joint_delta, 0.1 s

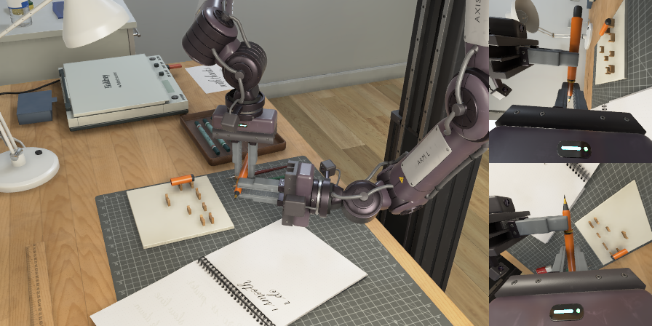R joints 32 24 -78 96 -76 -53 -91, 279 -37 873, 0 0 -100, 86 -50 0, 14. L joints -3 16 -89 52 73 27 -42, 298 16 869, 87 -50 1, 1 -1 -100, 10. Torso joints 922. Base. Camera 562 778 1432, -28 -80 -53, -95 33 0

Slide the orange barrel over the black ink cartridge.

R501495500495491499506513 L500499501500501497498490 B500500500
